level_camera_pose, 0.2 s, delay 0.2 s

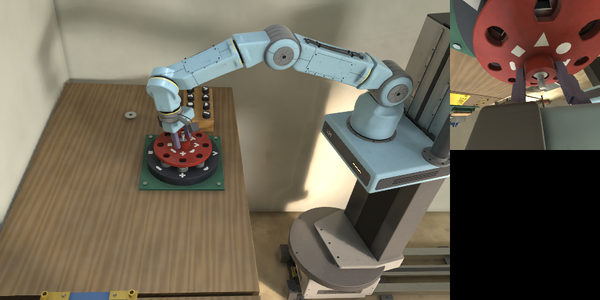R -84 789 936, 21 97 -12, 52 0 85, 44. Camera 880, 5 65 76, 100 -7 0
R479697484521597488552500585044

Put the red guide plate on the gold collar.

R479692485521597488553499585059
